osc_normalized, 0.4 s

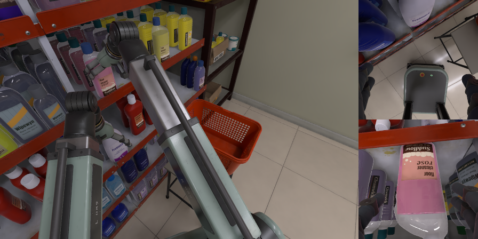R 693 58 1172, 63 38 -67, -52 85 0, 100, tips 0 -59 146, 12 58 147, -12 58 147. L 473 108 971, 11 0 -99, 0 -100 0, 126, tips 0 75 145, 12 -74 147, -12 -74 147. Camera 37 -24 1513, 66 -21 -72, -31 -95 0

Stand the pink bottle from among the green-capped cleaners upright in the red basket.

[0.106, 0.074, 0.000, 0.010, -0.002, -0.022, -0.60, 0.000, 0.000, -0.003, 0.000, 0.002, 0.003, 0.000, 0.002, 0.003, 0.000, 0.000, 0.000, 0.000, 0.000, 0.000, -1.00, 0.000, 0.000, 0.000, 0.000, 0.000, 0.000, 0.000, 0.000, 0.000]
